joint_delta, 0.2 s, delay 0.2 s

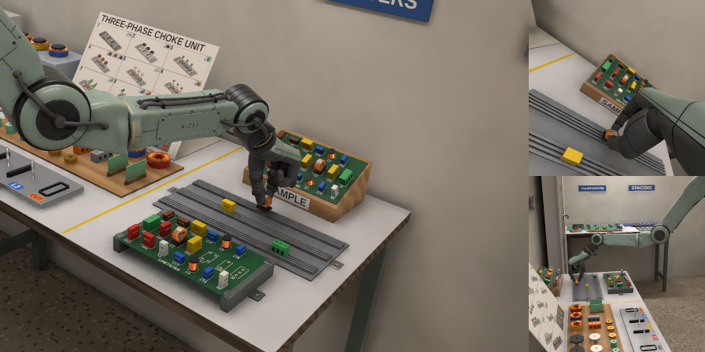R joints -11 28 61 11 -52 -17, 745 176 51, 3 1 -100, 91 41 3, 1, tips 20 41 148, 22 69 150, 8 52 84, -13 48 74. Torso joints 747. Base. Camera 213 -753 628, 44 78 -45, 89 -43 12

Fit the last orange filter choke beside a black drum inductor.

R481410688348418746499t501516494i502483493m500500495r500501496 B500500500
